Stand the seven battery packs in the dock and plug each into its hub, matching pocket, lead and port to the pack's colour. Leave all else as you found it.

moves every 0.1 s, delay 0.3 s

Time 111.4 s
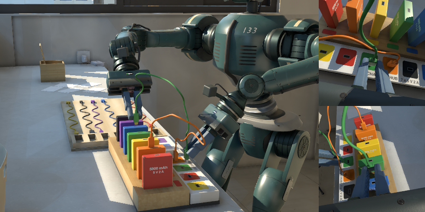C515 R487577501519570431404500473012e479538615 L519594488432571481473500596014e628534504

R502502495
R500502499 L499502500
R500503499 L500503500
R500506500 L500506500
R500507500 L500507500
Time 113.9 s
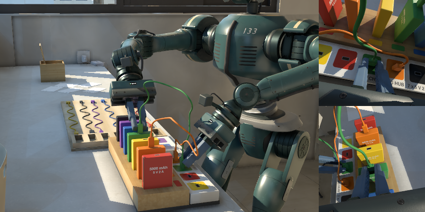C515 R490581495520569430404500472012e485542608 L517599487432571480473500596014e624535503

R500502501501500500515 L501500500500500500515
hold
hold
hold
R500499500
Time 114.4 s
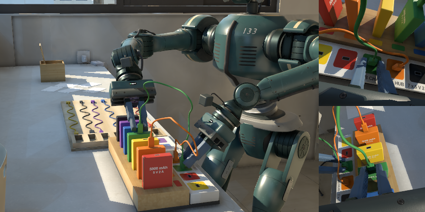C515 R490582495520570431404500472026e485542608 L517599487432570480473500596029e625535503

R499498501
R499495504e495494505 L503497501
R498489509e491488509 L507492502
R496479515 L514486504
R494471521 L520481508501500499500
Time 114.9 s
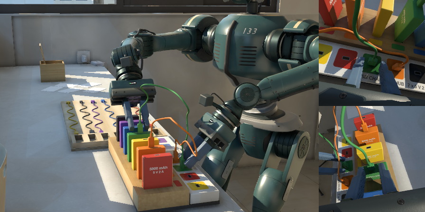C515 R489581496520570431404500472027e485541608 L517599487432571481473500596029e625535504

R492467529502499501500 L523478516501502496500
R491470539505497502500 L524481527501504491500
R488478549509495503500 L521487540501507485500
R486488557512494505500 L517493552502509479500e489481500
R485495562514493506500 L515497559503510476500e475476499
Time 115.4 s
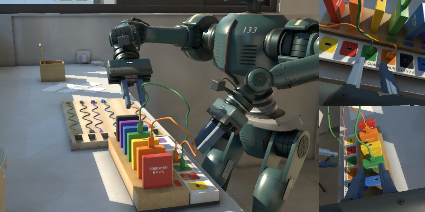C515 R486568506520571433404500472027e478533617 L526590492434573482474500597029e634532505

R484497565515492506500 L516498561503511474500e465474500
R484497564516492505500 L516499559503511475500e460475502
R485497562515493505500 L515498556503511476500
R487498552513494505500 L513498547502509480500
R491499537510495504500 L509498534501506486500
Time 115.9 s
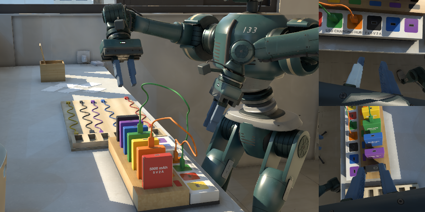C515 R478563538519586453408498461027e468523636 L535587520465594495492503600029e627523506

R495499521506497502500 L505499519501503491500
R498500508 L502500507
R499500502501499500500
hold
hold
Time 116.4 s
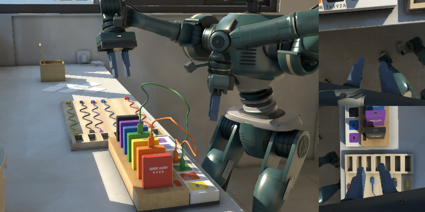C515 R473561558516594469411500454027e465519649 L540586539491600500503501600029e610515508

B499499496
B497495485
B495490470
B492485455
B489481443
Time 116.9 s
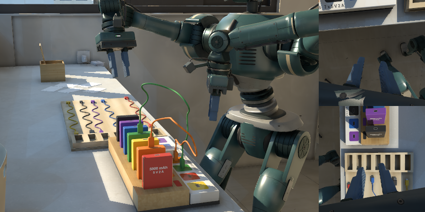C515 R472561560515594470411500454027e466519652 L538586540491600501505500600029e608515508

R500500501 B486478434
B485477429
B485477427
B487478430
B488480436
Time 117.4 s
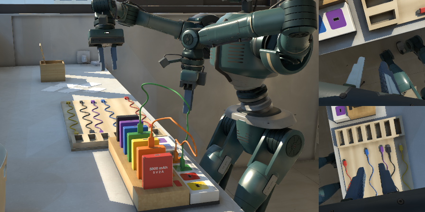C515 R458561598509594467403500474027e471519689 L518586564492600502526500597029e579515518

B490483447
B492487460
B495492475
hold
hold
